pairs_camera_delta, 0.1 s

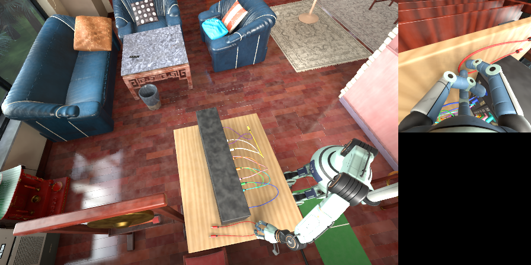R 349 582 1067, -45 25 86, -80 -54 -27, 21, tips 0 29 102, 12 4 146, -13 5 146. Base. Camera 1254, -9 -51 -86

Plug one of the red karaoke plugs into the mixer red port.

position x=+40 y=-7 z=+8 rotation rx=-1.2 ry=-0.7 rz=-7.0 grip=+2 thumb thumb_x=+0 thumb_y=+0 thumb_z=+0 index index_x=-3 index_y=-11 index_z=-4 middle middle_x=-5 middle_y=-8 middle_z=+0 | base forward=+0 left=+0 turn_left=+0.0
